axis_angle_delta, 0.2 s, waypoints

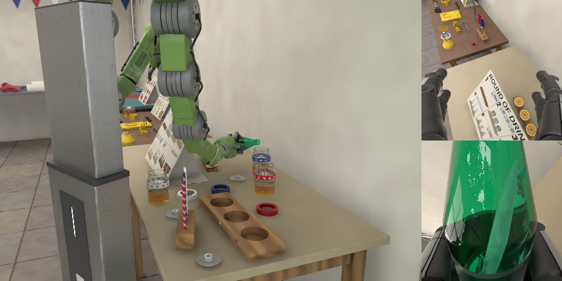R 635 9 118, 98 20 -3, 2 -23 -97, 0, tips 18 -8 143, 18 4 141, -18 6 142, -18 -5 142. L 482 309 416, 63 44 -64, 58 -82 0, 126, tips 18 74 147, 18 -74 147, -18 -74 147, -18 74 147. Base. Camera -633 -959 543, 72 65 -25, 67 -75 -1

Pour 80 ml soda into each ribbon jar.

right position: 0.0 0.2 0.6; rotation: 0.99 0.12 0.00 4.5; thumb: 0.0 1.7 -1.0; index: 0.0 -1.1 -0.4; middle: 0.0 -2.5 -1.4; ring: 0.0 2.1 -1.1
left position: 0.0 0.0 0.0
base: 0.0 0.0 0.0
